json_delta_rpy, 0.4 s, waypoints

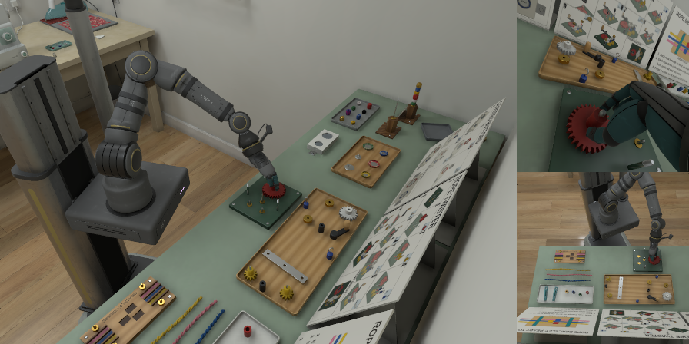R 480 129 45, 24 15 -96, 58 -82 1, 15, tips 12 21 104, 13 59 105, 6 38 53. Base. Camera 629 -724 826, -17 74 -65, 97 23 0

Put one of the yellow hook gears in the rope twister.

{"arm": {"position": {"x": -2.3, "y": -2.9, "z": 8.8}, "rotation": {"roll": 0.0, "pitch": 0.0, "yaw": -0.2}, "grip": 0.21, "thumb": {"thumb_x": 0.1, "thumb_y": -2.5, "thumb_z": 0.0}, "index": {"index_x": 0.0, "index_y": 0.4, "index_z": 0.0}, "middle": {"middle_x": -0.5, "middle_y": -1.7, "middle_z": 8.8}}, "base": {"forward": 0.1, "left": -0.1, "turn_left": 0.0}}
